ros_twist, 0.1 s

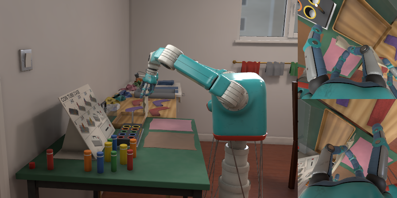R 559 -207 195, 25 4 -97, -96 10 -25, 0, tips 0 -10 120, 75 0 122, 0 1 118, -75 0 122. L 522 -19 194, 25 -1 -97, 96 -9 25, 0, tips 0 10 120, 75 0 121, 0 -1 118, -75 0 122. Base. Camera 85 1556 481, 25 -95 -19, -97 -26 1

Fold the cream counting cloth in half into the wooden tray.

right_twist: {linear: {x: 0.048, y: 0.021, z: 0.002}, angular: {x: 0.00, y: 0.00, z: 0.00}}
right_gripper: {position: 0.000}
right_thumb: {thumb_x: 0.000, thumb_y: 0.000, thumb_z: 0.000}
right_index: {index_x: 0.000, index_y: 0.000, index_z: 0.000}
right_middle: {middle_x: 0.000, middle_y: 0.000, middle_z: 0.000}
right_ring: {ring_x: 0.000, ring_y: 0.000, ring_z: 0.000}
left_twist: {linear: {x: 0.047, y: 0.018, z: 0.004}, angular: {x: 0.02, y: -0.07, z: 0.00}}
left_gripper: {position: 0.000}
left_thumb: {thumb_x: 0.000, thumb_y: 0.000, thumb_z: 0.000}
left_index: {index_x: 0.000, index_y: 0.000, index_z: 0.000}
left_middle: {middle_x: 0.000, middle_y: 0.000, middle_z: 0.000}
left_ring: {ring_x: 0.000, ring_y: 0.000, ring_z: 0.000}
cmd_vel: {linear: {x: 0.000, y: 0.000}, angular: {z: 0.00}}
